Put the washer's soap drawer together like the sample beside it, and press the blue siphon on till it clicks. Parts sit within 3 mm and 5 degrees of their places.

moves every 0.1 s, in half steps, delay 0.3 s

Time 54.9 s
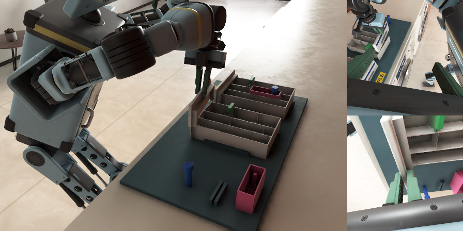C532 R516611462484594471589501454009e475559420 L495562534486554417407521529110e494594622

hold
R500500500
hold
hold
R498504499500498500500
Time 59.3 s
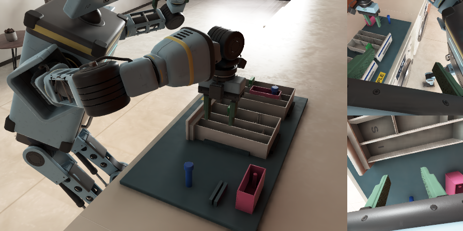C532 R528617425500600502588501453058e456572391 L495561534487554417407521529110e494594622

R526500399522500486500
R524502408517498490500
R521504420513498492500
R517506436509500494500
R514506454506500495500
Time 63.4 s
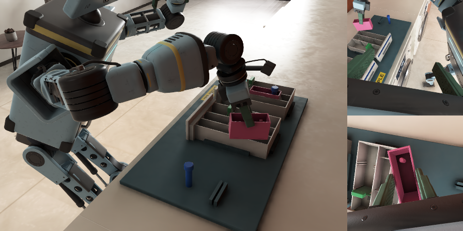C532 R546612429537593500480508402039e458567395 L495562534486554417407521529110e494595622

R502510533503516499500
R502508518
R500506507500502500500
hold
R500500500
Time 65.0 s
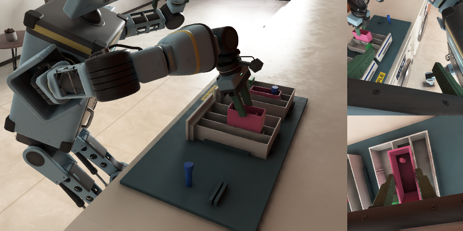C532 R547618443537592490451510413039e465565402 L495562534486554417407521529110e494595622

R504510508484500509500
R504512508488500507500
R502512504
R500508500
hold
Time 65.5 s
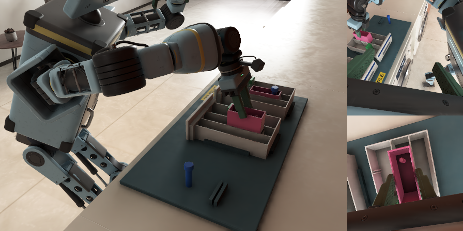C532 R548620444532593481451499413039e469565407 L495562534486554417407521529110e494595622

hold
hold
R500518500
R500536500e501510496
R500538500e504508501
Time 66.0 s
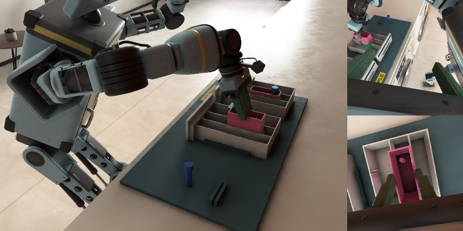C532 R548621444532593481451499413039e470565407 L495562534486554417407521529110e494595622

R500528500
R500514500
hold
hold
R500500500500500500517
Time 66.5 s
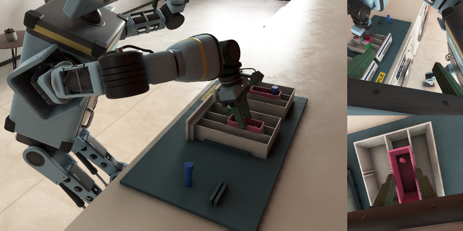C532 R548629444532593481451499413039e470567407 L495562534486554417407521529110e494595622

hold
hold
hold
R497496501
R492476504
R481454504
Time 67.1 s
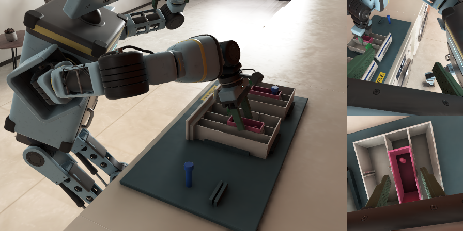C532 R548629444532593481451499413056e470567407 L495562534486554417407521529110e494595622

R455442484500494500500
R432446458502488501500
R423462433501482503500
R420480421501478503500
R422492415501476503500e406546421
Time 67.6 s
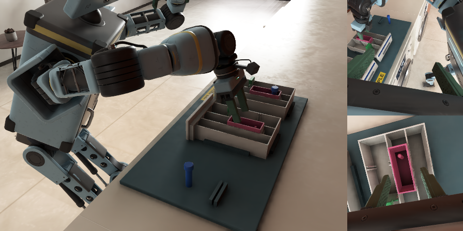C532 R541619442533593482454499411056e462564400 L495562534486554417407521529110e494595622

R423498414501476503500e404564427
R423502411501476503500e402570438
R426502413499478502500e402560452
R433504420500482500500e409552467
R439506429500484500500e419552476
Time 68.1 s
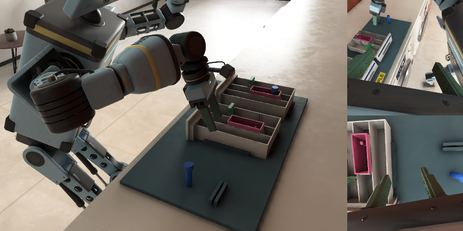C532 R519615420534594490473500404056e436577380 L495562534486554417407521529110e494595622

R452506443499488502500
R466508455499492502500
R481512470
R491512484
hold
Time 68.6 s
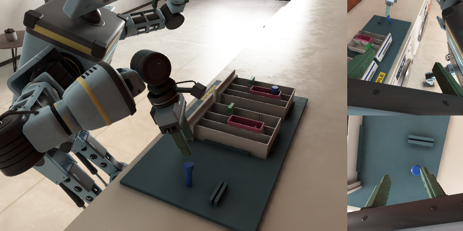C532 R502616401535594496489500401056e415589374 L495561534486554417407521529110e494595622

hold
R500500500
hold
R501502498500500500494
R507516500
R513532499
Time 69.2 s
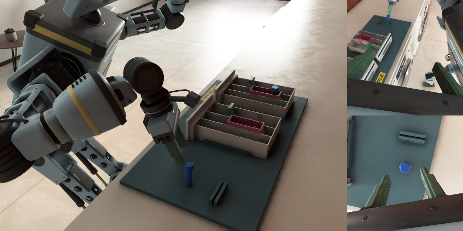C532 R501618398534594496489499401056e413591374 L495562534486554417407521529110e494595622

R514538497502500501500
R514538497
R513530499
R508520498
R503510499
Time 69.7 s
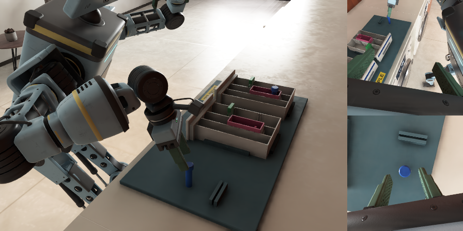C532 R503624397534594496489500401050e414591374 L495562534486554417407521529110e494595622

hold
hold
hold
R500500500500500500463
hold
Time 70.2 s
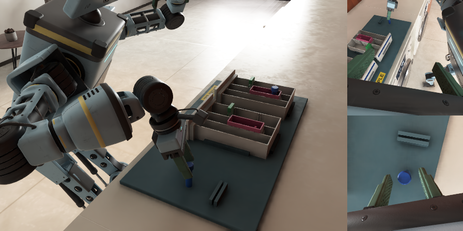C532 R504628397534594496489500401050e415592374 L495562534486554417407521529110e494595622

hold
hold
hold
hold
R500488500
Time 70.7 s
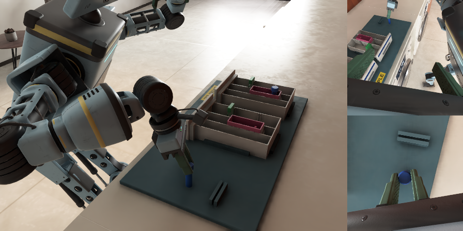C532 R504628397534594496489500401022e415592374 L495562534486554417407521529110e494595622

R500470500
R502454501
R503446502
R516442516
R542440538
R567448558e580448521
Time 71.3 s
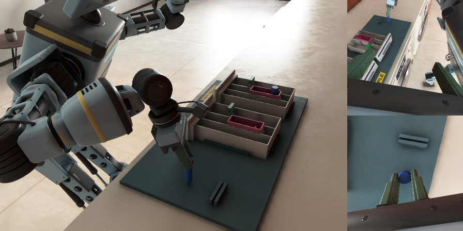C532 R505621397534594496489500401022e417589374 L495562534486554417407521529110e494595622

R582468571e591446530
R586482576e591452538
R588494577e590460545
R588498577e590468552
R588500577e589476558
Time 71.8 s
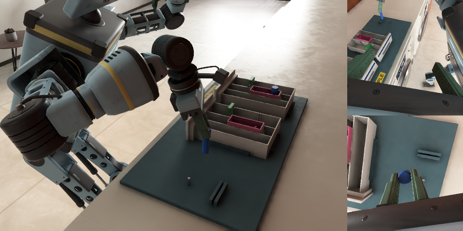C532 R523608413534594496489500401022e438577381 L495562534486554417407521529110e494594622

R585502575e582482561
R576504566e570484560
R564506556
R550508544
R536508529
